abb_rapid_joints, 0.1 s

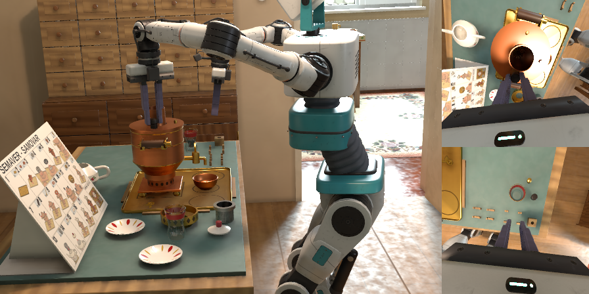R joints 103 50 -97 111 -87 84 -134, 460 -206 166, 14 4 -99, 26 -97 0, 24. L joints 127 46 -119 87 114 -91 161, 497 300 257, 0 0 -100, -80 -61 0, 25. Torso joints 332. Base. Camera -182 1933 675, 27 -92 -28, -96 -27 -4
T_ROB_R: MoveAbsJ [102.8,50.2,-97.2,111.2,-87.3,83.7,-134.0], vmax, fine, tool0;
T_ROB_R: g_MoveTo 24.4;
T_ROB_L: MoveAbsJ [126.5,46.2,-118.9,86.6,114.3,-90.7,161.4], vmax, fine, tool0;
T_ROB_L: g_MoveTo 25.3;
Set_torso [331.8];
Set_base [0.0,0.0,0.0];

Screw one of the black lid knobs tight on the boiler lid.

T_ROB_R: MoveAbsJ [102.8,50.1,-97.2,111.1,-87.3,83.7,-134.0], vmax, fine, tool0;
T_ROB_L: MoveAbsJ [126.0,46.4,-118.7,86.7,113.9,-90.5,159.5], vmax, fine, tool0;
T_ROB_L: g_MoveTo 17.0;
